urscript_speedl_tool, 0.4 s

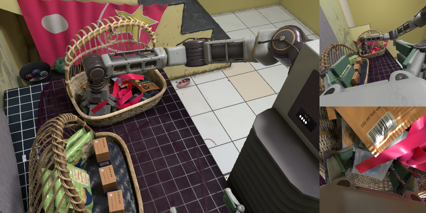R -206 908 771, -2 100 -1, 100 2 4, 103. L 114 603 253, -30 7 95, 95 -11 31, 112. Camera 953, 3 75 66, 100 -4 0

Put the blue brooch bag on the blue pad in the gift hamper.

speedl(in_tool([0.001, 0.001, 0.001, 0.00, 0.00, 0.00]), a=5) # right
rq_move(82) # right
speedl(in_tool([0.000, 0.000, 0.000, 0.00, 0.00, 0.00]), a=5) # left
rq_move(0) # left
